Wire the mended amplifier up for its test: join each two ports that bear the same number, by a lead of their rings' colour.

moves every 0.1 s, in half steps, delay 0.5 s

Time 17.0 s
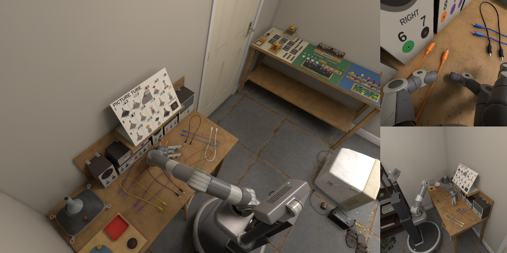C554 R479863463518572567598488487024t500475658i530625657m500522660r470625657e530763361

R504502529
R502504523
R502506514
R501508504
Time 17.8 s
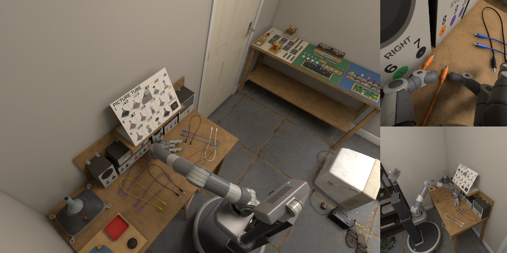C554 R480863475517572567598489487024t500475658i530625657m500522660r470625657e529765368

Rm500495500
Rt500504500m500495500
Rt500503500m500495500
Rt500503500m500495500
Rt500503500m500495500
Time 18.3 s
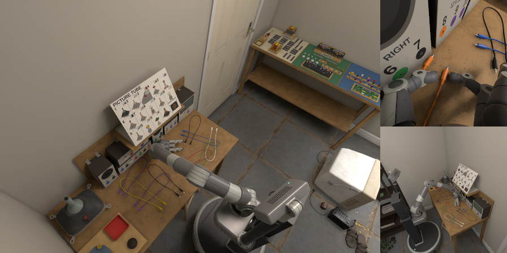C554 R480863476517572567599489487023t500476657i530625657m500522660r470625656e529765368

Rt500504500m500495500
Rt500504500m500495500
Rt500504498i500498501m500492496r500498502
Rt500513493i500494505m500479486r500494505
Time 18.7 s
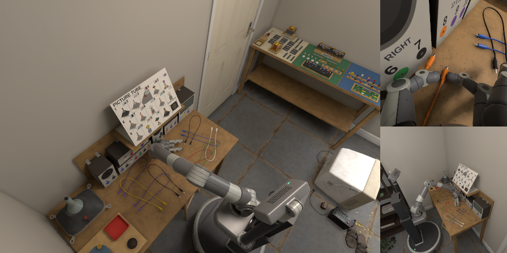C554 R480863476517572567599489487012t500480658i530625657m500516660r470625656e529765368

Rt500520487i500493506m500468474r500493506
Rt500522485i500492506m500465471r500493506
Rt500523484i500492506m500465471r500492506
Ri500492506m500464471
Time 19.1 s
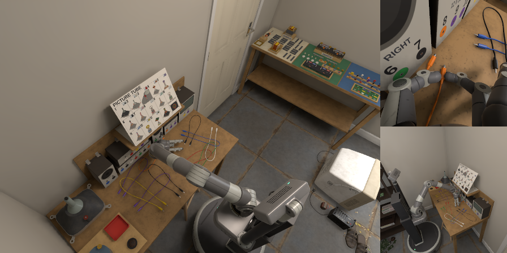C554 R480863476517572567599489487005t500483658i530625657m500512661r470625656e529765368

Rt500524483i500492505r500492506
Ri500492505m500464470r500492506
Ri500492505
Ri500513491r500507493
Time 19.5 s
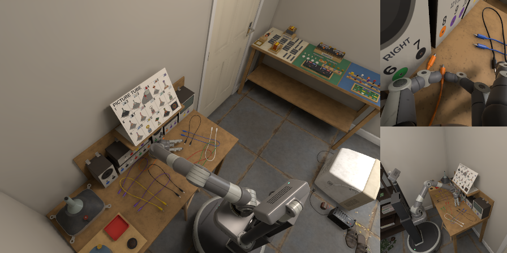C554 R481863476517572567598489487004t500483658i530619662m500511661r470623658e529765368

R500508500501500501500i500519486r500512489
Ri500519486
hold
Rr500497503
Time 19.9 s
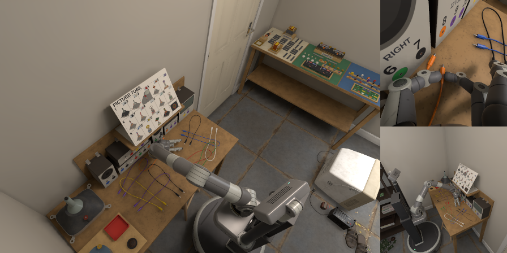C554 R481863476518572567598488487003t500483659i530609669m500510661r470621660e529765368

Rr500495505
Rr500495505
hold
hold
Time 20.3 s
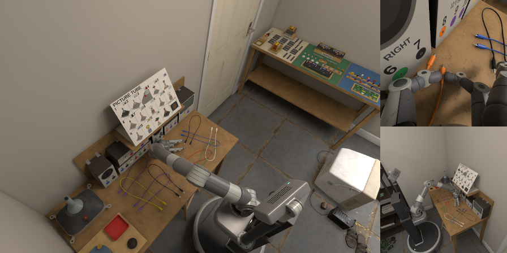C554 R481863476518572567598488487003t500484659i530620661m500510661r470629653e529765368

hold
R500498500
R501484499499498499500
R506462492500490500500
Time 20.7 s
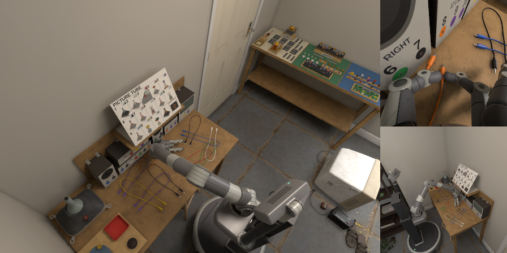C554 R481863476517572567598489487003t500484659i530626656m500510661r470627654e529765368

R512448484501480501500
R511452474503466500500
R504466466501456499500
R489476461501454499500
R476484462501454499500
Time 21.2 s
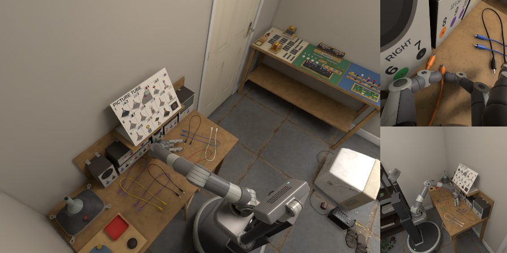C554 R481862476517572567598488487003t500484659i530626656m500510662r470626655e530764368

R459490461501452499500
R451492461503452500500
R444496462501452501500
R442504464501452499500
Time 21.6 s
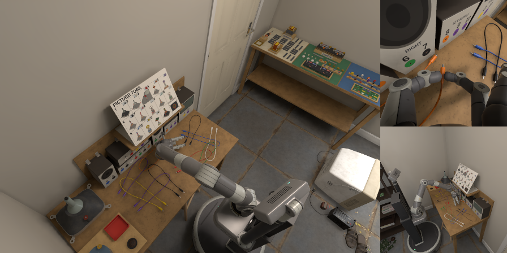C554 R482853471503572570599488507003t500484659i530626656m500510662r470626655e541751362

R449512471503456500500
R458520478501462501500
R471522492499476501500
R484518506499488501500
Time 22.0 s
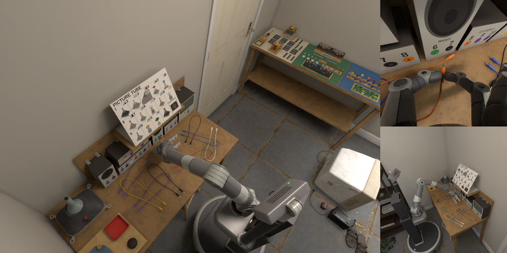C554 R473849461476570567588487546003t500484659i530626656m500510662r470626655e549745359

R491510505
hold
hold
hold
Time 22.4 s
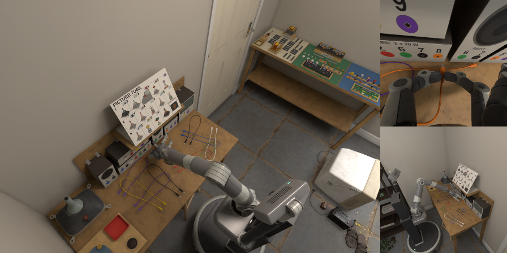C554 R463851455457569558570485570003t500484659i530626656m500510662r470626655e550744362

R496500504
R493500507
R491500508
R493500507
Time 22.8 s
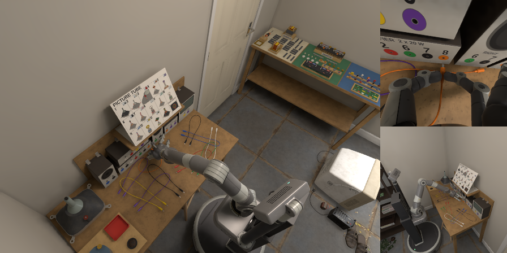C554 R459854455452569553564486576003t500484659i530626656m500510662r470626655e549745365

R493500507
R494500508
R493500507
R491500505
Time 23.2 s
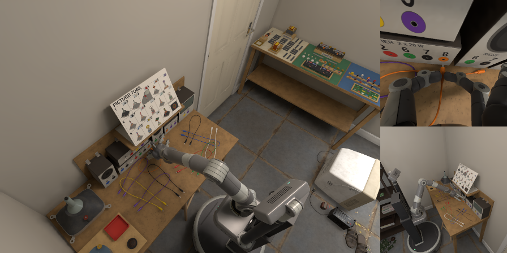C554 R458854456452570553564486575003t500484659i530626656m500510662r470626655e549745366

R493500507
R494498505
R496498504
hold
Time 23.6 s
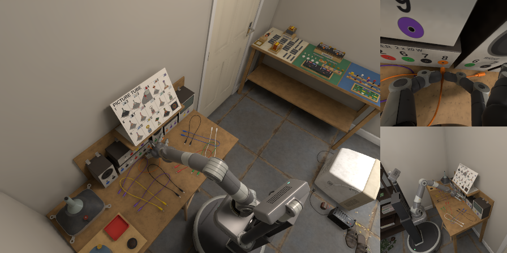C554 R456854457452570553564486576003t500484659i530626656m500510662r470626655e548746368

hold
hold
R496498504
R491496505
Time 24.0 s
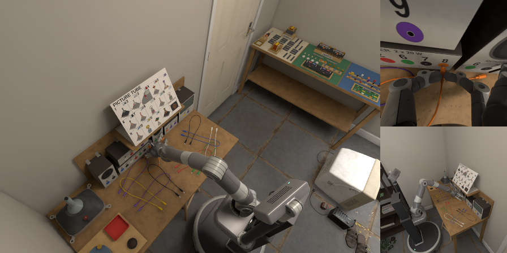C554 R455854458452570553564486575003t500484659i530626656m500510662r470626655e548747370

R490496507
R490496507
R490496507
hold
hold
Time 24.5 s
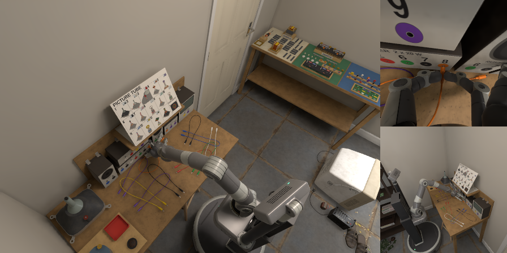C554 R455854458452570553564486576003t500484659i530626656m500510662r470626655e548747370

R491496505
R490496507i500499501
R490496507i500499500
R490496507i500500499
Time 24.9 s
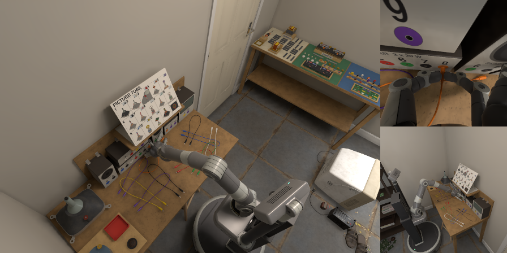C554 R454854459453570554565486575003t500484659i530627655m500510662r470626655e548747371

hold
hold
R491496505t500513492i500499501m500479487
R494498505t500501500i500501500m500499500
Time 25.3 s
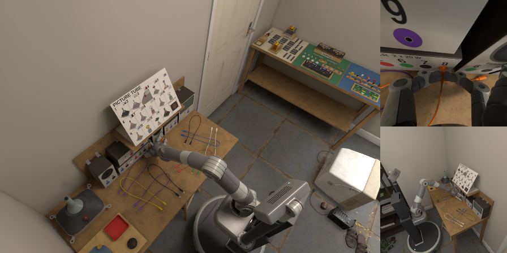C554 R454854459453570554565486574003t500484659i530627655m500511662r470626655e547747371

R496498504t500498500m500501500
R499500501t500497500i500499500m500503500
R503496494t500495500i500497502m500504500
R509488489t500493500i500498502m500509500
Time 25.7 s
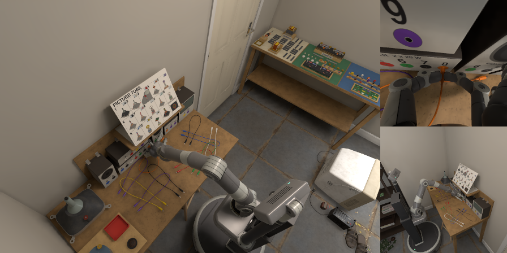C554 R454854459453570554565487574003t500484659i530626655m500511662r470626655e547747371

R519476480t500493499i500498502m500510499r500499501
R528466471t500496499i500498502
R531460469t500499499m500504499r500499501
R528462469m500501499r500499501
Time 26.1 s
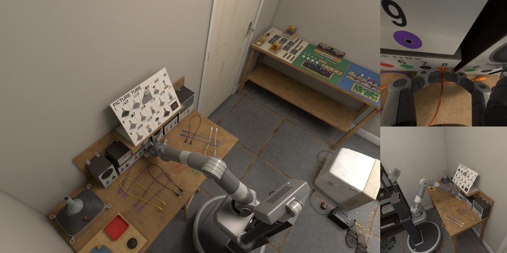C554 R453854459452569554566487574005t500482659i530628654m500511662r470626655e547747370

R522474477
R513484485
R506494495
hold
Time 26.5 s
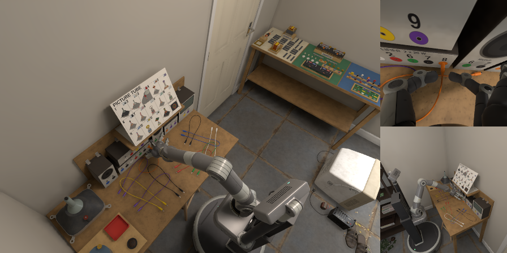C554 R457849455452569554564486575022t500476658i530625656m500521661r470626656e553743368

hold
R505498506500500497500t500504500m500496500
R512498516499500496500t500505500m500495500
R520510539499500493500m500495500
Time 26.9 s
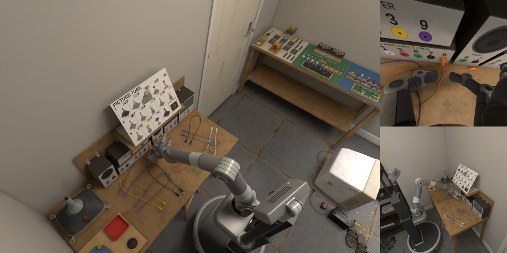C554 R462843450452569553564486576023t500476658i530625656m500522660r470625657e560738365

R527524559499500490500t500504500m500495500
R531528566499500487500m500496500
R531522564499500487500t500503500
R522518545t500500499i500499501m500497499r500499501
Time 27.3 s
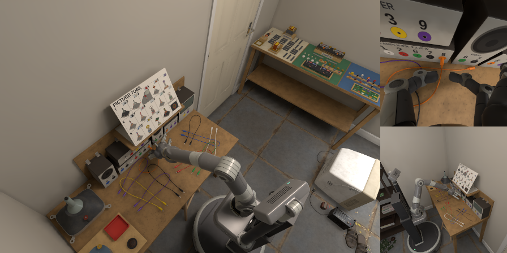C554 R463842450453570554564486575021t500476658i530625656m500521660r470625657e561738365

R512516525499500496500t500505497i500496504m500490495r500495504
R504510507t500501499i500500501m500498499r500499500
Rt500505498i500496504m500494497r500496503
Rt500500502i500501499m500505503r500503497
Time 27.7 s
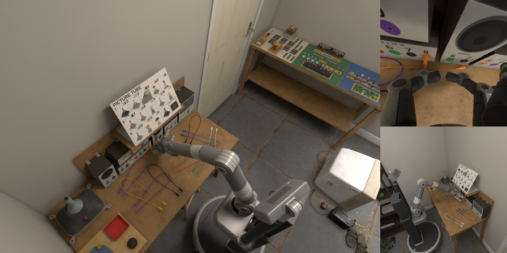C554 R469847463459574553563481575010t500482658i530625656m500515660r470625657e561739375

Rr500503498
Ri500503497
Ri500504496
R500500503
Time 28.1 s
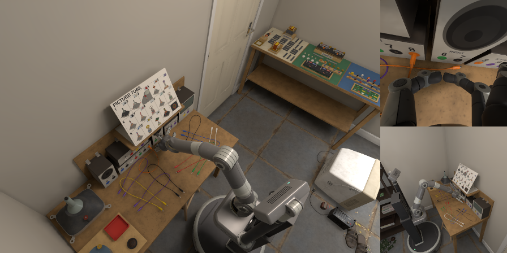C554 R471850468461576553562479576001t500484656i530624658m500509657r470622659e561741381

R498506507
R495512510
R491524519
R489536529
R489544529
